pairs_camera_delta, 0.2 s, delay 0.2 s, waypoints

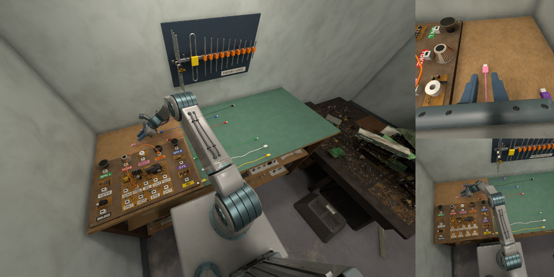R -436 -7 886, -75 60 27, -39 -73 56, 23. Base. Camera 746, 0 -62 -78

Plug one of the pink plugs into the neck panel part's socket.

position x=-20 y=+20 z=+9 rotation rx=+0.1 ry=+0.0 rz=+0.0 | base forward=+0 left=+0 turn_left=+0.0
